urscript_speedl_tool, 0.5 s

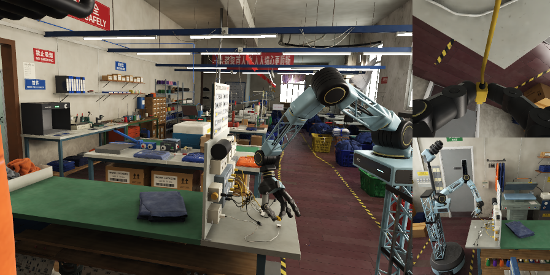R 343 559 1291, 16 89 -43, 93 1 37, 7, tips 0 -16 175, 30 95 176, 0 14 178, -30 94 176. Base. Camera 702, 0 15 99, 100 -3 0

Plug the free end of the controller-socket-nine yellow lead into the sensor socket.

speedl(in_tool([0.114, 0.103, -0.083, -0.18, 0.02, -0.36]), a=5)
rq_move(255)
set_thumb([0.000, 0.000, 0.000])
set_index([0.000, 0.000, 0.000])
set_middle([0.000, 0.000, 0.000])
set_ring([0.000, 0.000, 0.000])
set_base([0.000, 0.000, 0.000])
